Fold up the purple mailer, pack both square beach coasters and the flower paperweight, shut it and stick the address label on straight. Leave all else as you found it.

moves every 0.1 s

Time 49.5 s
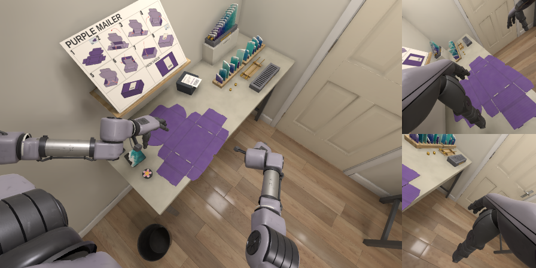C562 R562709331500600500565500576096t515488623i526605624m505606625r484606622l460602603e538622239 L450672337500600500435500424096t515512623i526395624m505394625r484394622l460398603e364592288 E541562

hold
E490502
E465505
E431511
E398516
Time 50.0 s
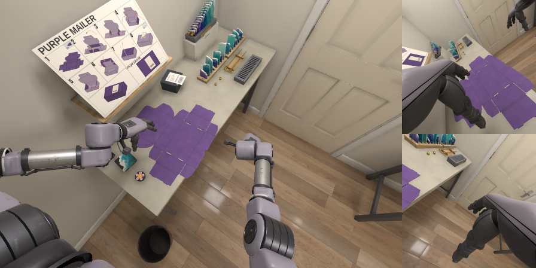C564 R552710336500600500557500582096t515488623i526605624m505606625r484606622l460602603e537624242 L439674331500600500443500418096t515512623i526395624m505394625r484394622l460398603e359593273 E532564

E380519
E381518
E401515
E435510
hold
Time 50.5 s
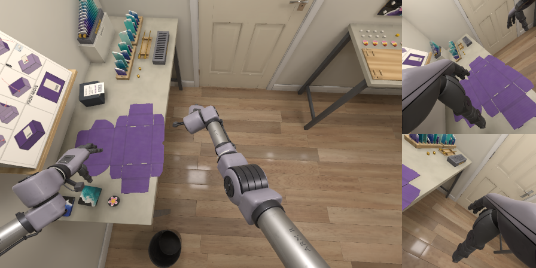C568 R492707353500600500506500600096t515488623i526605624m505606625r484606622l460602603e528621265 L398671290500600500494500400096t515512623i526395624m505394625r484394622l460398603e360590199 E502569

hold
hold
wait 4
Lr500501500
Lr502518501l501505503
Lr504548490l507532506
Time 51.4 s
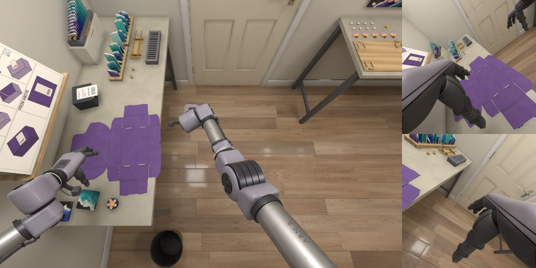C569 R486707352500600500501500600096t515488623i526605624m505606625r484606622l460602603e527621266 L396671285500600500499500400096t515512623i526395624m505394625r485404623l461401605e362590192 E500569

Lr505562461l512559488
Lr503545449l511556462
Ll506531451
Lr500503479l501507468
Lr500500492l500500490
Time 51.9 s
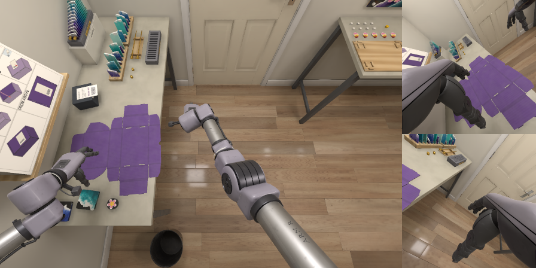C569 R486707352500600500501500600096t515488623i526605624m505606625r484606622l460602603e527621266 L396671285500600500499500400096t515512623i526395624m505394625r489460569l473463562e362590192 E500569

R501500500t500501500i500499500m500499500r500499500l500499501 Lt500499500i500501500m500501500r500500495l500500497
R506502500501501498500t500504501i500496501m500495500r500495500l501497502 L501500503501501500500t500496501i500504501m500505500
R514506500502502496500t500508501i499492501m500492500r501492500l501494503 L506501507502504499500t500492501i499508501m500508500
R529510501503503493500t500510501i499490501m500490500r501490500l502493504 L515503513503508498500t500490501i499510501m500510500
R541514502505504489500t500511500i499490500m500489500r501490500l502492504 L521504520505511497500t500489500i499510500m500511500
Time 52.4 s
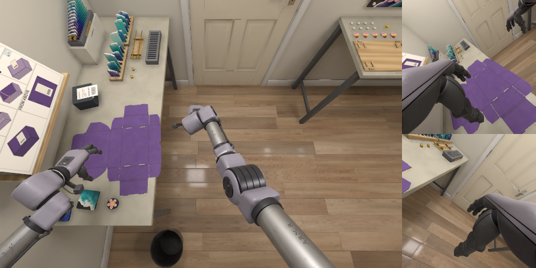C569 R495710353507600503504497600084t515497624i525595626m505597625r485597622l462595607e528623264 L400671289502600503492503400084t515503624i525405626m505403625r489460566l473463560e369604187 E500569

R550515502506505487500t500511500i499490500m500489500r501489500l502492503 L525504525507514497500t500489500i499510500m500511500
R551513501507505486500t500511500i499490500m500489500r501489500l502491502 L525504526507515497500t500489500i499510500m500511500
R554510500507505486500t500511500i499489500m500489500r501489500l502491501 L526504527507515497500t500489500i499511500m500511500
R555508499508505485500t500511500i499489500m500489500r501489500l502491500 L526504527507515497500t500489500i499510500m500511500
R554505498508504485500t500505500i499494500m500493500r501494500l501496499 L526504527508515497500t500494500i499506500m500507500
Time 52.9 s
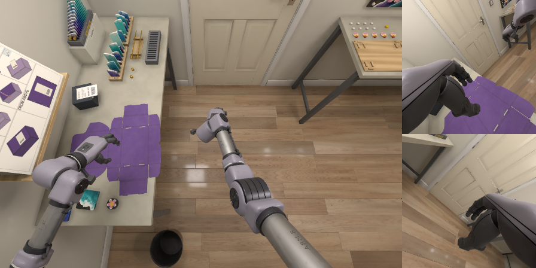C569 R523716353533594514510482598050t515514624i523579626m505580625r486580622l465579610e533632257 L414674303511598514467517407051t515486624i523421626m505420625r489460566l473463560e388630192 E500569

R554503497508504484500t500508500m500498500r500495500l501496499 L525504528508515496500t500492499m500504499r500500499l500500499
R555499495509504484500t500499500i500498500m500499500r500499500l499502499 L526505528508515496500t500501500i500502500m500501500r500501500
R555496495509504484500t500501500i500496500m500496500r500497500l500499500 L526504528507516497500t500499500i500504499m500503500r500500501
R554492493509503483500t500501500i500498500m500499500l501498500 L526504528507516497500t500499500i500502499m500501500r500500501
R553489493509502483500t501516497i499492498m500496499 L525504528507515496500t501484498i499508499m500507499r500499498l500499499
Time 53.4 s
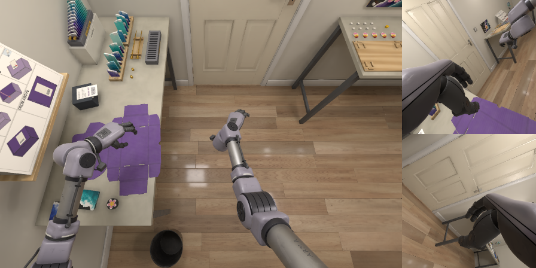C569 R553713351559577524508465593044t515517624i523575626m505576625r487576622l466577610e538639248 L428676318523595522444531423043t515483624i523425625m505424625r489460566l473463559e402641207 E500569

R550485492510502483500t500501500i500499500m500499500r500499500l500500499 L525504527507515496500t500500501i500500501m500501500r500500499l500500501
R548482491510502483500t500501500i500499500l500499500 L525505527507515497500t500501500i500499500l500500501
R544479491510501483500t499494501i500503500 L524504527507514497500t499505501i500498501m500498501r500500501
R540479490509500484500i500501500m500499500 L522504524507513497500r500500501
R530482491507500488500t500499500i500501500 L517503518505510497500
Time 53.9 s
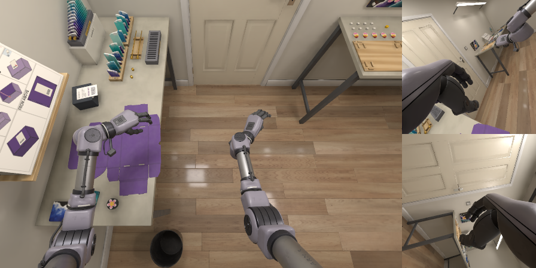C569 R577703346578553534497449586040t515519624i523574625m505575625r487575622l466575609e544645238 L441678331535590526430543444040t515481624i523426626m505425625r489460566l473463560e413644226 E500569

R519488494504500492500 L511502512503506498500
R509494497502500495500 L505500507502503499500i500500499
R503498499501500498500
hold
hold
hold
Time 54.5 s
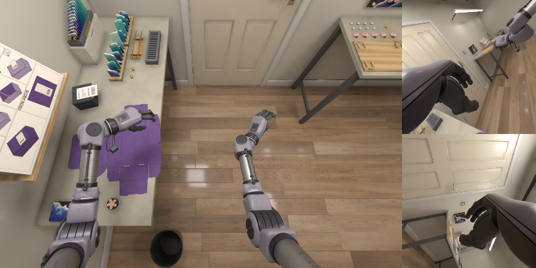C569 R580700345580547536494447584040t515519624i523574625m505574625r487575622l466575609e545646236 L443678334537589527428546448040t515481624i523426625m505425626r489460566l473463560e415643230 E500569

R499500501500499500500
R498499503501497501500
R497498506502495503500
R496497510502492505500
R494495512503489506500
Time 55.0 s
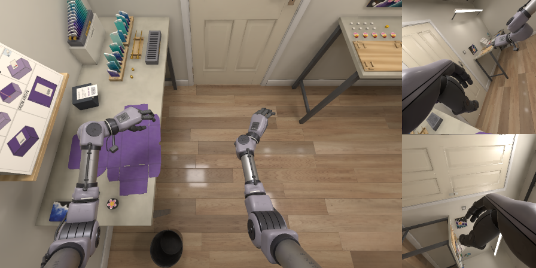C569 R578699349575550544489444582040t515519624i523574625m505574625r487575622l466575609e547646235 L443678334537589527428546448040t515481624i523426625m505425626r489460566l473463560e415643230 E500569

R491493514503485507500
R486492514503482509500
R483490513503480510500
R479488510503477511500
R476485506502474511500
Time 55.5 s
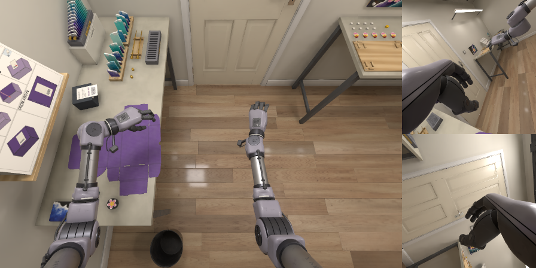C569 R569694356546557568472437572040t515519624i523574625m505574625r487575622l466575609e552648231 L443678334537589527428546448040t515481624i523426625m505425626r489460566l473463560e415643230 E500569

R472483501500472511500
R468482494499471511500
R466482487497469511500
R466482478495469509500
R467483470492468508500
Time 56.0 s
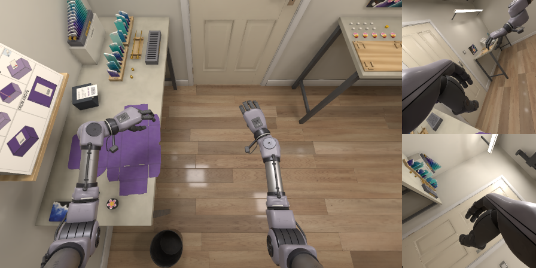C569 R550686350496565576449433555040t515519624i523574625m505574625r487575622l466575609e560649224 L443678334537589527428546448040t515481624i523426625m505425626r489460566l473463560e415643230 E500569

R468485463490469506500
R472487457489469505500
R475489452488470503500
R481491450487472501500
R486493449486474499500
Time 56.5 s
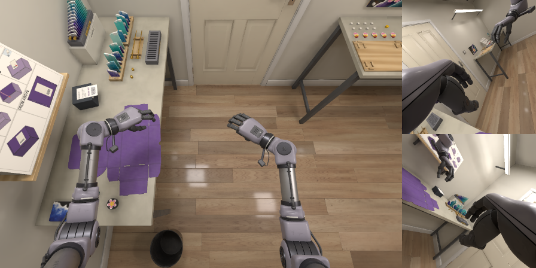C569 R536680325460578548429440536040t515519624i523574625m505574625r487575622l466575609e569650216 L443678334537589527428546448040t515481624i523426625m505425626r489460566l473463560e415643230 E500569

R491494450487477498500
R495495452487479497500
R499496457488482496500
R501497463490484496500
R502498470492487496500
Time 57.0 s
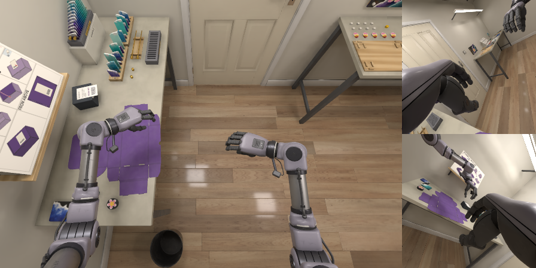C569 R534679302454587517415451521040t515519624i523574625m505574625r487575622l466575609e574649211 L443678334537589527428546448040t515481624i523426625m505425626r489460566l473463560e415643230 E500569

R503498477493491497500
R503498485495494498500
hold
R500500498
hold
hold
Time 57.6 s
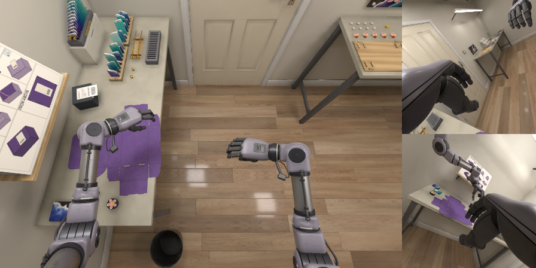C569 R535678296456589509413455518040t515519624i523574625m505574625r487575622l466575609e576648210 L443678334537589527428546448040t515481624i523426625m505425626r489460566l473463560e415643230 E500569

hold
B501499502
B502497506
B505493513
B508488520
B511484528
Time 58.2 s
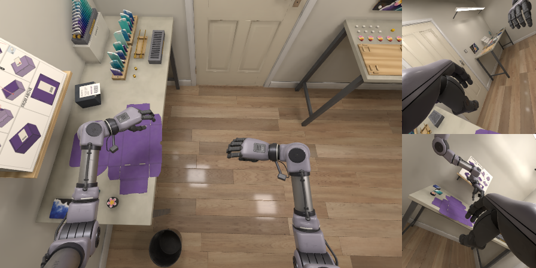C569 R535681294455589509413455517040t515519624i523574625m505574625r487575622l466575609e578651209 L443681331537589527429546447040t515481624i523426625m505425626r489460566l473463560e416646227 E500569

B514481534
B517478540
B520474547
L501500501 B522471553
B524467559
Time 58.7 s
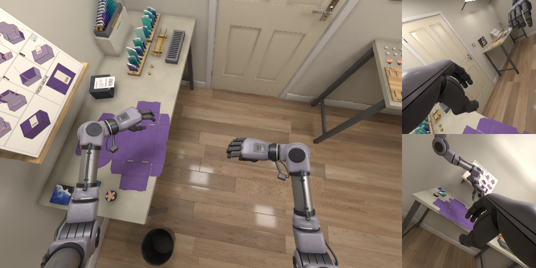C568 R532679299455589508412455516040t515519624i523574625m505574625r487575622l466575609e576649214 L440679335536589528429546446040t515481624i523426625m505425626r489460566l473463560e414644231 E500569

B526465563
B529463569
B531461573
B533458577
B535457580
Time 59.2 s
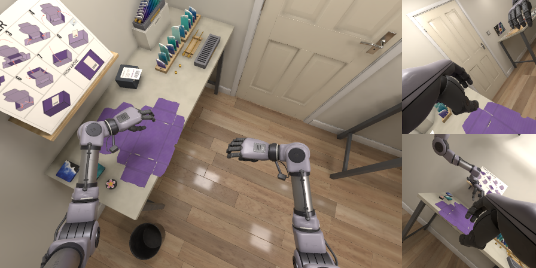C568 R534679298455589507412455515040t515519624i523574625m505574625r487575622l466575609e579649214 L442679332536589528430546445040t515481624i523426625m505425626r489460566l473463560e417644227 E500569

B536456582
B536455585
B537453587
B538453587
B539452589
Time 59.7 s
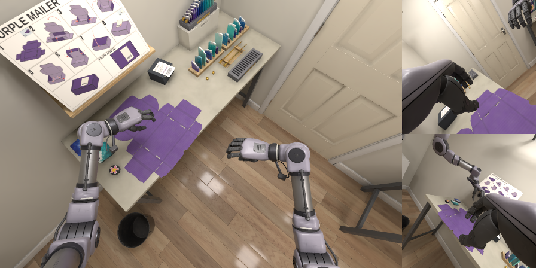C569 R535679298455589507412455515040t515519624i523574625m505574625r487575622l466575609e580650214 L442679332536589528430546445040t515481624i523426625m505425626r489460566l473463560e418644227 E500569

B538453588
B538453588
B537454587
B537455585
B536455583
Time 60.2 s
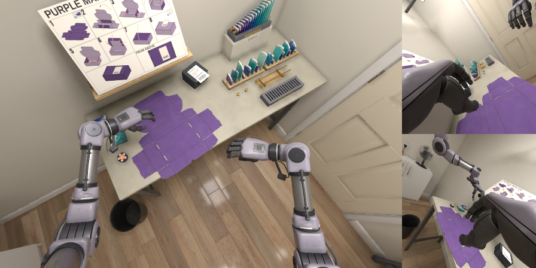C569 R535679293455589507412455514040t515519624i523574625m505574625r487575622l466575609e581650209 L442679327536589528431546444040t515481624i523426625m505425626r489460566l473463560e418644222 E500569

B534458578
B533459577
B531461572
B528463568
B526465563
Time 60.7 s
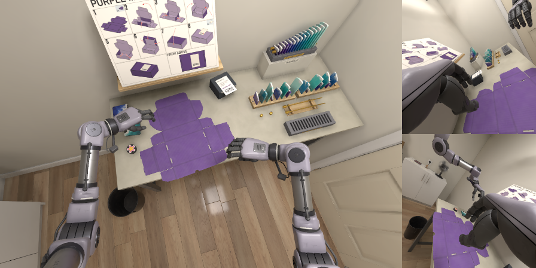C569 R537680297455589507412455514040t515519624i523574625m505574625r487575622l466575609e582650213 L444679330536589528431546445040t515481624i523426625m505425626r489460566l473463560e420645226 E500569

B524468558
B521472551
B519475546
B517478540
B514482533
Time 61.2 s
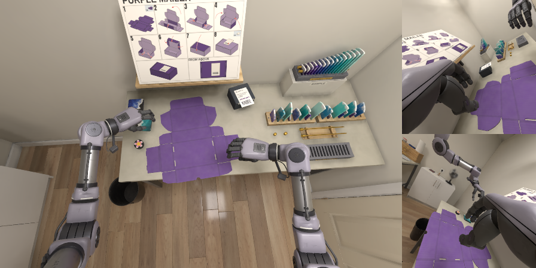C569 R536684295455589509413455517040t515519624i523574625m505574625r487575622l466575609e579654209 L444684331537589527429546447040t515481624i523426625m505425626r489460566l473463560e417649228 E500569

B510486526
B507489520
B504493512
hold
hold
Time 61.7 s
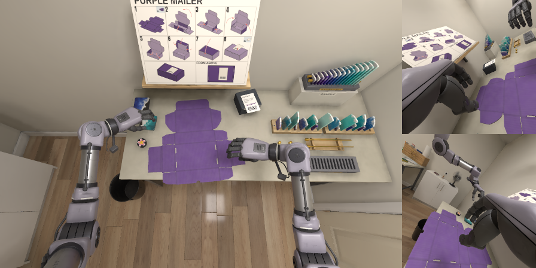C569 R535676298455589509413455517040t515519624i523574625m505574625r487575622l466575609e578646212 L444676334537589527429546447040t515481624i523426625m505425626r489460566l473463560e416641230 E500569

hold
R500501500 L500501500
R500506500e500506500 L500506500e500506500
R500513500e500513500 L500513500e500513500
R500519500e500519500 L500519500e500520500
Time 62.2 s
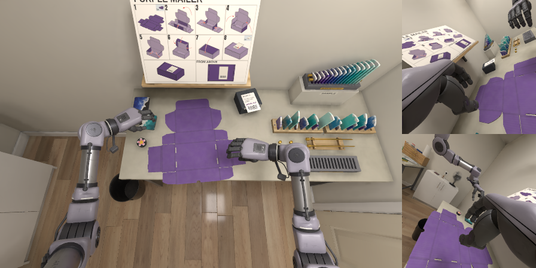C569 R531682297455589509413455517040t515519624i523574625m505574625r487575622l466575609e574652211 L440682333537589527429546447040t515481624i523426625m505425626r489460566l473463560e412647230 E500569

R500523500e499522500 L500524500e501522500
R500527500e499523500 L500527500e501523500
R500526500e499522500 L500526500e501522500
R500524500e499522500 L500523500e500522500
R500521500e500522500 L500521500e500522500
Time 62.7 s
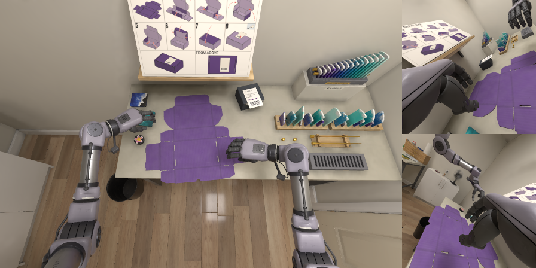C569 R534682293455589509413454517040t515519624i523574625m505574625r487575622l466575609e576651208 L442682330537589527429546447040t515481624i523426625m505425626r489460566l473463560e415646226 E500569

R500521500e500522500 L500521500e500522500
R500522500e500522500 L500522500e500522500
R500522500e500522500 L500522500e500522500
R500520500e500521500 L500520500e500521500
R500519500e500521500 L500520500e499521500
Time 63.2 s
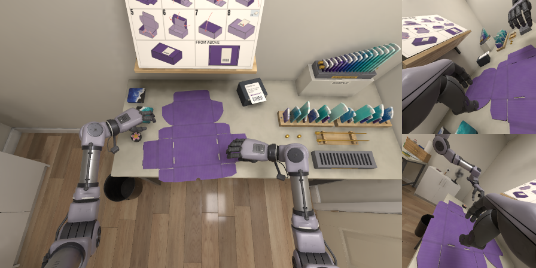C569 R535682295455589508412454516040t515519624i523574625m505574625r487575622l466575609e578651210 L443682331537589528429546446040t515481624i523426625m505425626r489460566l473463560e417645227 E500569

R500521500e500521500 L500521500e500521500
R500521500e500521500 L500520500e500521500
R500521500e500521500 L500521500e500521500
R500518500e501521500 L500519500e499521500
R500514500e502521500 L500515500e498521499
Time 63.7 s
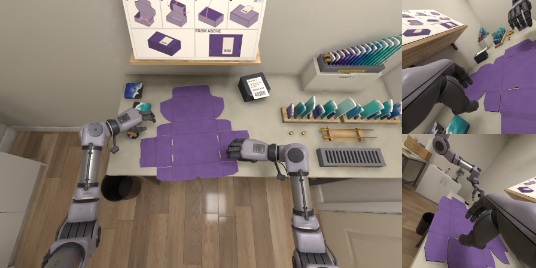C569 R535678292455589508413454517040t515519624i523574625m505574625r487575622l466575609e578647207 L443678328537589527429546446040t515481624i523426625m505425626r489460566l473463560e417642225 E500569

R500507500
hold
hold
hold
L500501500
L500501500
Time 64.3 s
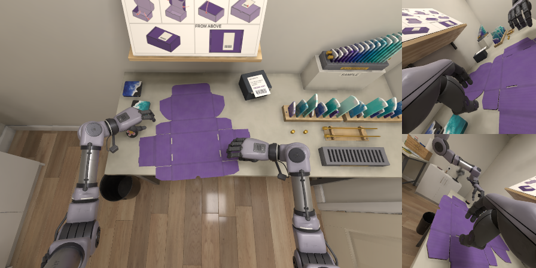C569 R534682295455589509413455517040t515519624i523574625m505574625r487575622l466575609e576652209 L442682332537589527429546447040t515481624i523426625m505425626r489460566l473463560e415647228 E500569

R502504500 L501504501
R504510501500501500500 L504510501
R508518501 L508518502500501500500
R510525501500502500500 L511526503
R509526501 L510527503
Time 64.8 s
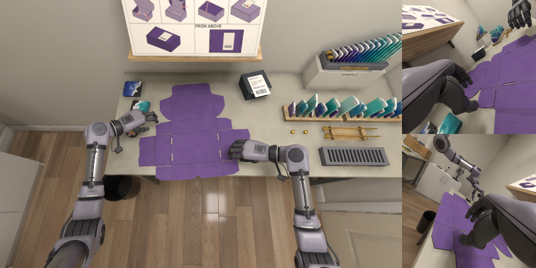C569 R536689295455589510413454519040t515519624i523574625m505574625r487575622l466575609e577652209 L445689332537589527428546448040t515481624i523426625m505425626r489460566l473463560e419648230 E500569

R506523501 L506523501
R502518500 L502517500
R500515500 L500515500
R500511500500501499500 L500512500
R501507500 L500508500
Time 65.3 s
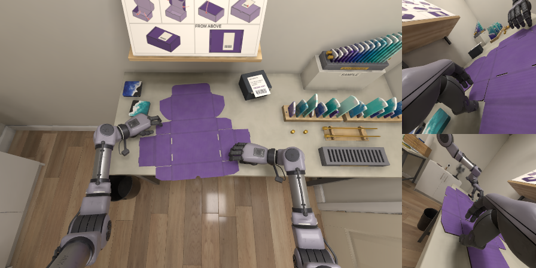C569 R538698295456589510413455520040t515519624i523574625m505574625r487575622l466575609e576652210 L447699333537589527428546448040t515480624i523426625m505425626r489460566l473463560e422648232 E500569

R500504500
L501503500
Lt500502500
Rt499498501 Lt500503500
hold
R498501501 L502502498500501500500t500504501
R497502502500499501500t499497501 L503501496500502500500
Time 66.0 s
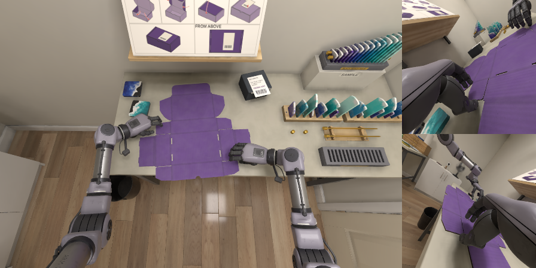C569 R538699296456589510413455520038t516521624i523574625m505574625r487575622l466575609e576653210 L447699333537589527428545448038t515479624i523426625m505425626r489460566l473463560e422648232 E500569

R495502502 L506501494500504500500t500505501
R495502501500499500500t498496500 L508502491500505500500
R498502494 L511502486500507500500
R503502484500501500500t498496500 L513502481499509499500
R509502476t500496500 L516502483499509499500t501504500
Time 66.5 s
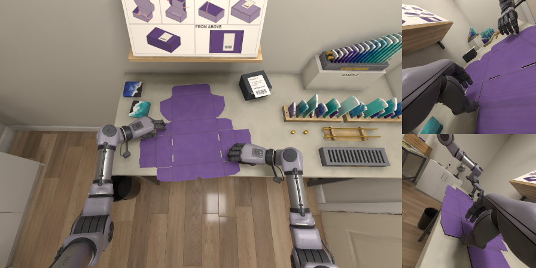C569 R541698293456589510413455519038t513521624i523574625m505574625r487575622l466575609e579652208 L455698327539589523423545456040t514481624i523426625m505425626r489460566l473463560e427648230 E500569

R511502473500502501500 L518503489499507500500t502504500
R509502478t501495501 L517503496500504500500
R505501484t502495501 L513502501t503503501
R502496491 L507498502
R501488495t502494501 L504491501t503501501
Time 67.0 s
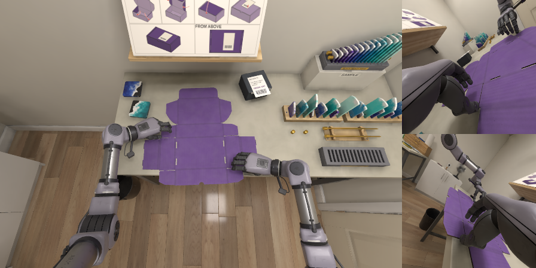C569 R540698285456589511413455521041t515518625i523574625m505574625r487575622l466575609e582651199 L457698326540589520419545461043t515484625i523426625m505425626r489460566l473463560e427650232 E500569

R501475499t501498500 L502485499
R500465501t500502500 L500482500t500497500
R499465500t500504499 L500486500t498497500
R500473499 Lt498497499
R500483499
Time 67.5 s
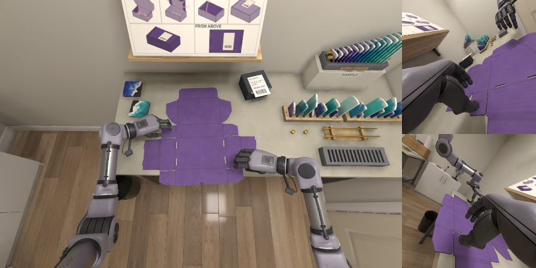C569 R540684285456589511413455521040t515519624i523574625m505574625r487575622l466575609e588648197 L458692326540589520420545461041t515481625i523426625m505425626r489460566l473463560e426650231 E500569

R500493500
hold
hold
hold
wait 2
R500500501
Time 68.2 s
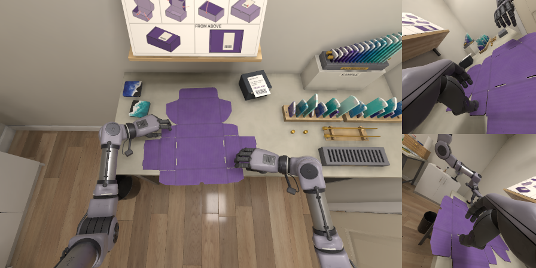C569 R540682285456589511413454521040t515519624i523574625m505574625r487575622l466575609e589648197 L458692326541589520420545461040t515480624i523426625m505425626r489460566l473463560e426650231 E500569

hold
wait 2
Rt501500500i500502500
Rt520510500i501515500m500508502r500502500
Rt544531490i504536495m500530503r499512501l499506499
Rt551552474i505553483m500551496r497534498l496518496
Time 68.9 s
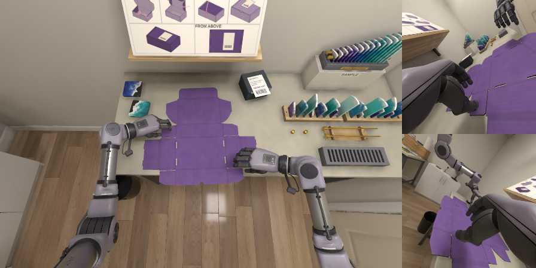C569 R540682285456589511413454521043t536529624i524590625m505584628r486578622l466576609e589648197 L458692326541589520420545461040t515480624i523426625m505425626r489460566l473463560e426650231 E500569

Rt531564459i505548477m500564479r495552488l492536485
Rt495559459i504533478m500549475r495550481l492537480
Rt484537473i502515487r497530483l494527482
Rt486516489i501507492m500510490r499512491
Rt494504497r499509491l499505494
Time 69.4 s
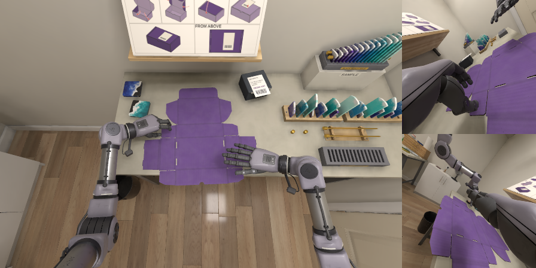C569 R540682285456589511413454521029t558603575i530641599m505652604r481637605l456620588e589648197 L458692326541589520420545461040t515480624i523426625m505425626r489460566l473463560e426650231 E500569

R501501502500501500500 L501500498500499499500t500498500i500501500m500503499
R503504507499502500500 L504500493t500495500i500505500m500506499
R505509515499504500500 L509501484501498497500t500492500i499508500m500509500
R508515528498508500500 L517502471503497495500t500490500i499510500m500511500
R511520537498511499500 L523502460504496493500t500499500i500500501m500500501
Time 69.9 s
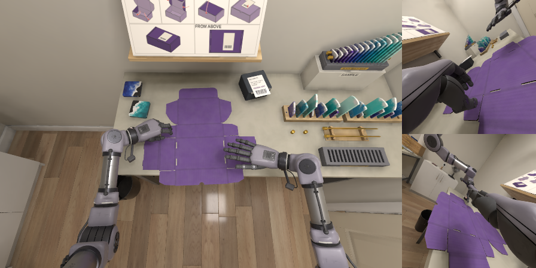C569 R542685292456589512415455527029t555604574i530643597m505653602r480644598l456622585e587649202 L462692320544587523423549460025t515473624i522433625m505434625r489460566l473463560e427652222 E500569

R513522542497512499500 L527502454505496492500t501489497i500505499m500504498r500500498l500500498
R514524545497512499500 L528502453505496492500t500501500i500501500m500502500r500501500l500499500
R514523545498513499500 L528503454505495492500t500498501i499506500m500505500r500500501l500500501
R514523545498513499500 L528503454505495492500t499501502r500500501l500500501
R515524545498513499500 L529503451505496492500t500497500
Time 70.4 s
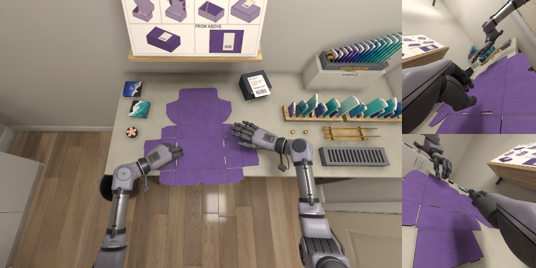C569 R550698315460590516423457548029t555604574i530643597m505653602r480644598l456622585e580650219 L477693296552578535434563459016t515470625i522438626m505439625r489460566l473462560e436654193 E500569

R514523544498513499500 L527502454504496492500t501488497i499506498m500506498r500500498l500500498
R514523546498513499500 L527503455504496492500t500498500i500500499m500501500r500500499l500500499
R513524544498512499500 L524506460504496493500i500499500m500499500r500500501
R513525541498511499500 L518511470503497494500m500497501r500500501l500500501
R510525534498510499500 L511514482502499496500
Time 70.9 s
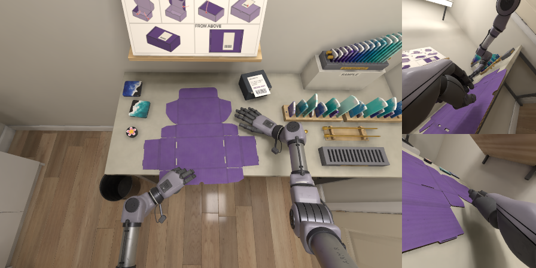C569 R557710337464591520435460565029t555604574i530643597m505653602r480644598l456622585e576644242 L489695275558568544445573459012t515466624i522439625m505440625r489460566l473462559e446649172 E500569

R506520522499507499500 L505515492501500498500t500501500
R503513510 L501513498
R502507503 L500511499
L500509500
L500507500t500504501
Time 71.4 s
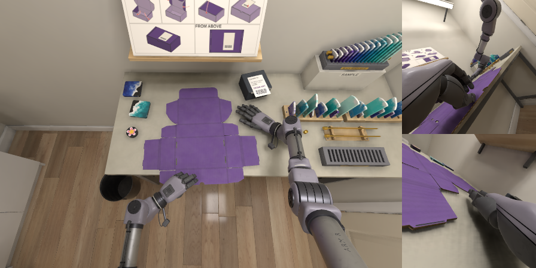C569 R559716343466592521439461569029t555604574i530643597m505653602r480644598l456622585e574638253 L491701273559567545447574460009t515463623i522439625m505439625r489460566l473462560e445649173 E500569

L501505500
Lt500507502
Lt500508502
Lt500509502
Lt500510502
